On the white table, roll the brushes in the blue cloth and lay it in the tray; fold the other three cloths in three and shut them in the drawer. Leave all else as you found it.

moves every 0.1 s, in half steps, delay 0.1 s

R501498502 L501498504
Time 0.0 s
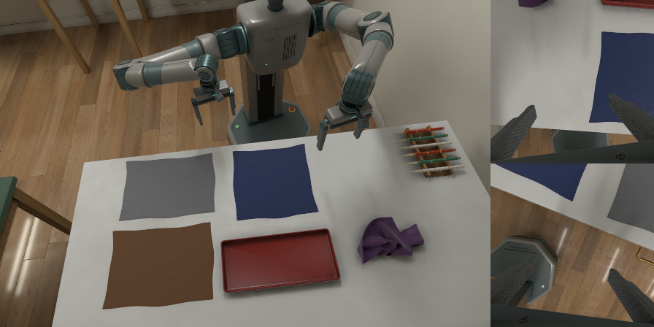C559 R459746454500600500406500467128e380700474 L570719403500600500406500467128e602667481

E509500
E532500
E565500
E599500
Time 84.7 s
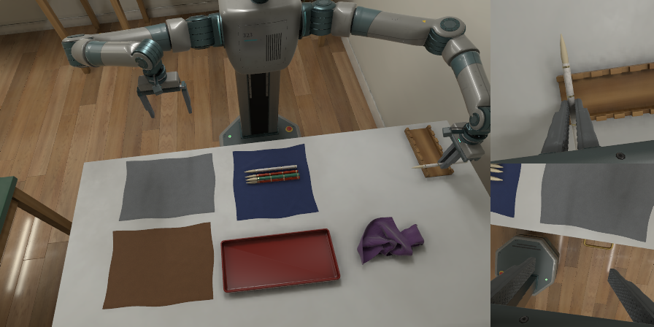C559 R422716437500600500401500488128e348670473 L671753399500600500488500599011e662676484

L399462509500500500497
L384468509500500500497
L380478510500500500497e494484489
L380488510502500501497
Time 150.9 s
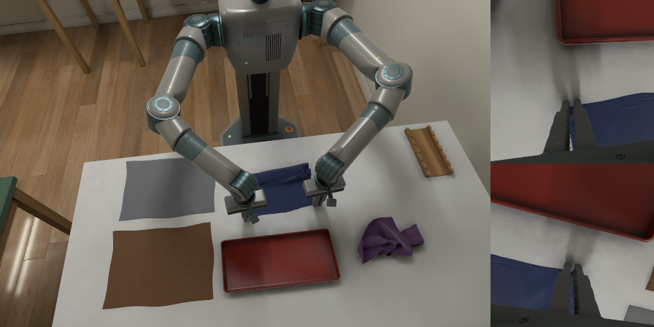C559 R491765352500600500402500478002e428680408 L554765365499600500402499479003e607676430

R501502503500500500505 L497502501500500500505
R501502503
R501502503499500502495 L499502502500502500495
L499502502
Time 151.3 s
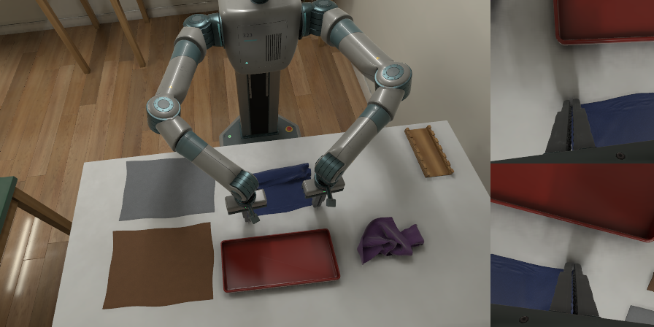C559 R491765352500600500402500478002e428680408 L554765365499600500402499479002e607676430

hold
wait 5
R499494504 L499494504
R497486507 L499486508
R496476511 L497478512
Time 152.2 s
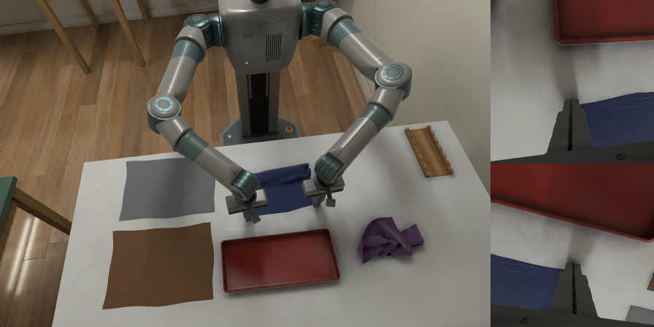C559 R491765352500600499402500478001e429680408 L554765365499600500402499479002e607676430

R496468516 L498470514
R494466519 L498468521498500499500
R495468524498500499500 L498468525
R493470529496500499500 L496470531494498498500e511472509
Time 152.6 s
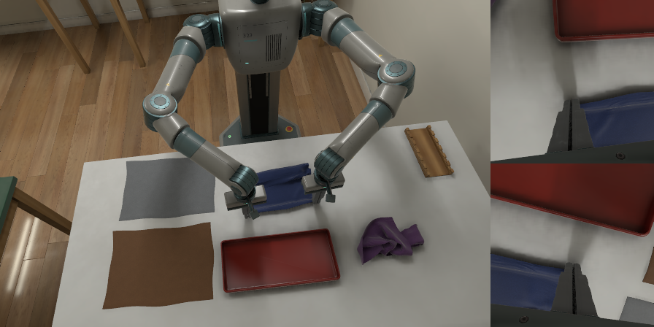C559 R491760354500600499402500479001e426677409 L553761368499600499402499479002e609673431

R492470536492500499500 L494472536494500498500
R490472541492500499500e465470512 L492474542492500499500
R488476545489500500500e462472513 L492474546490500498500
R488480547490500498500e462476513 L493478549490500498500
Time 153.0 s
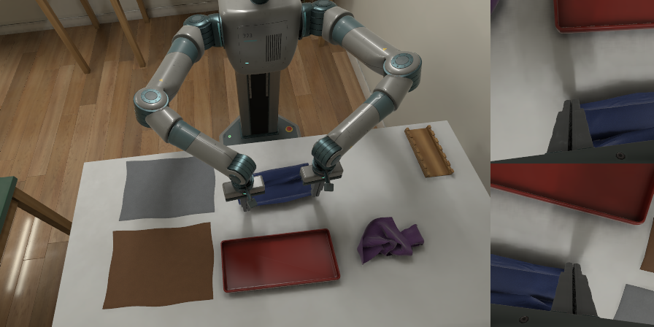C559 R489756360501600494402499479001e419672411 L552757374500600495402499479002e613667434

R489484549490500498500 L491482550490500498500
R487484553490500498500 L490486552490500498500
R487486555489500500500 L489486554490500498500
R486488557489500500500 L490486556488500497500
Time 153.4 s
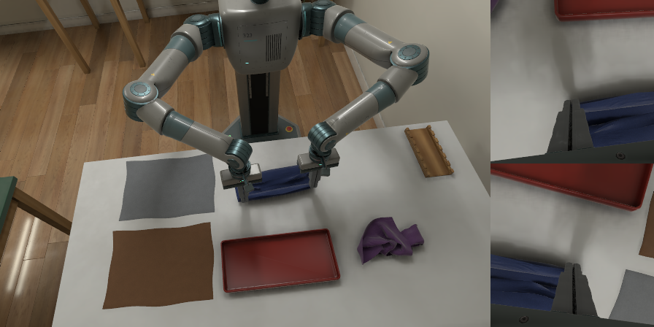C559 R488754368502599488402499479002e412669413 L550754382501599488402499479002e617663437

R485488559487500499500 L489488558487500499500
R485492559487500499500 L489490558487500499500e516480515
R486494557487500499500 L489494558487500499500e510480513
R487496555487500499500 L490496556488500497500
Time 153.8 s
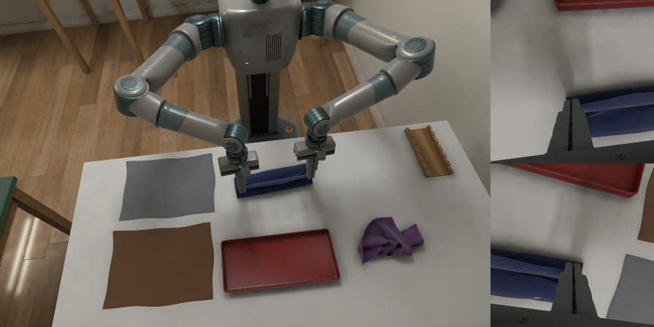C559 R486753377503598481402499479002e405666416 L549753390502598481402498479002e620660440

R487498553486500498500 L491498555486500497500
R488500551486500498500 L490500552486500497500
R488502551485500500500 L490502552484500498500
R488502551483500500500 L491502550484500498500
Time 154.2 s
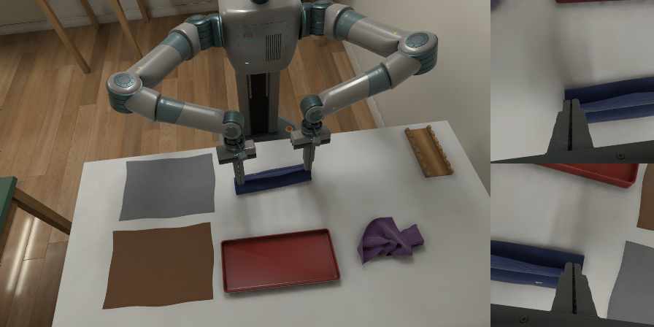C559 R484752385504596473402498479002e401666418 L547753399503596473402497479002e621658441

R489502549483500500500e486498507 L491502550484500498500
R490502548486500498500e489500506 L492502546486500498500
R489504543486500498500e490502504 L493504545486500497500
R491506539487500499500 L494506541488500497500
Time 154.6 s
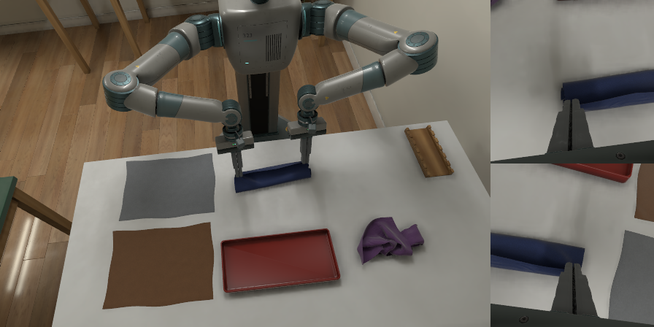C559 R482753392505594465402497479002e398665420 L545753406504593465402496480002e621657441

R491508537487500499500 L493508538488500497500
R490510537487500499500 L494510536488500497500
R490512535489500500500 L494512536488500497500
R491516533489500500500 L495514535490500498500
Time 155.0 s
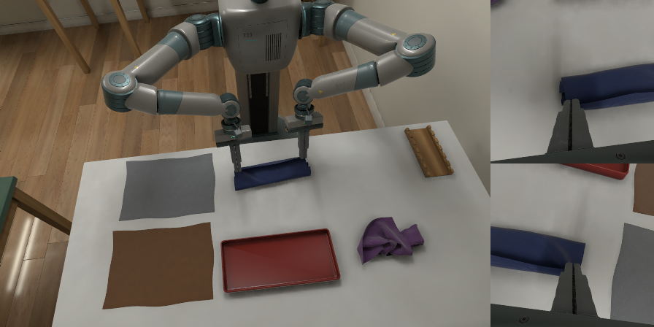C559 R481754398506591458402497479002e397667420 L544755412504591458402496480002e619659439

R493516529491500501500 L494514530490500498500
R494514526491500501500 L496512526492498499500e482514486
R496510522 L497510523
R496506516496502500500 L498506514496500499500
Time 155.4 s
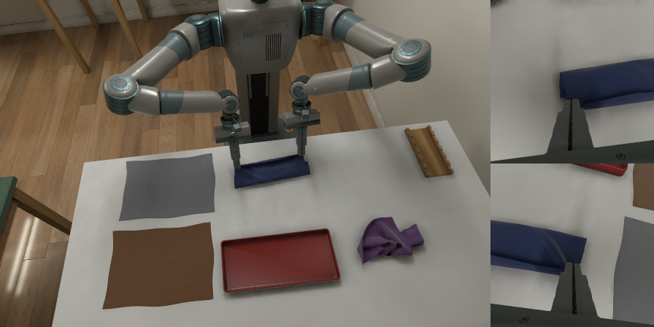C559 R480757402506589454402496479002e397670419 L543757416505589454402495480002e616661437

hold
L500502504
R499500502499500502500
hold
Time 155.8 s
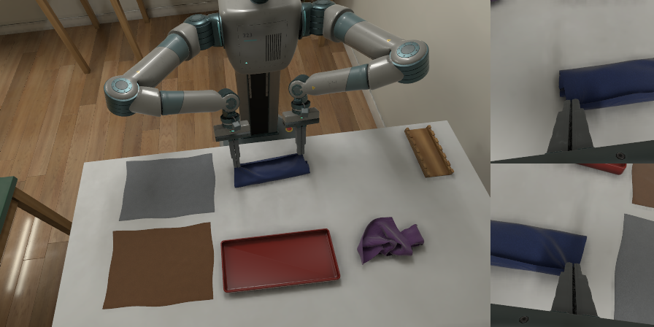C559 R480757403506588453402496480002e397671419 L543757417505588453402495480002e615662436

hold
hold
hold
hold
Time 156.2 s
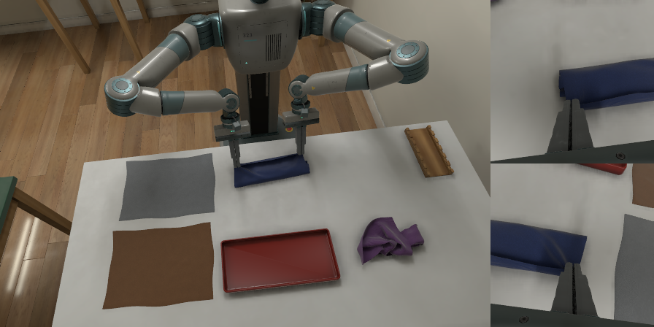C559 R480757403506588453402496480002e397671419 L543758417505588453402495480002e615662436

hold
hold
hold
hold
